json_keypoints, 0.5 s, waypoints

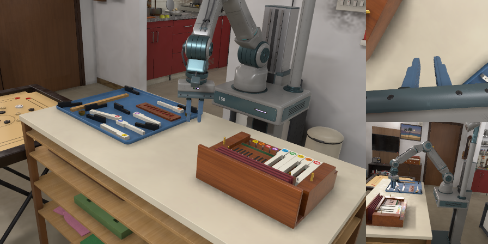R 600 124 133, 1 0 -100, 67 -74 1, 23. Base. Camera 1388 765 551, -69 -60 -39, -67 74 4
{"arm": {"points": [598.6, 124.5, 252.7, 585.1, 140.2, 132.6, 614.0, 108.4, 132.9]}, "base": [0.0, 0.0, 0.000]}

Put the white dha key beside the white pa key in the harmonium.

{"arm": {"points": [613.1, -52.3, 219.4, 593.8, -45.1, 99.3, 634.0, -60.1, 99.6]}}
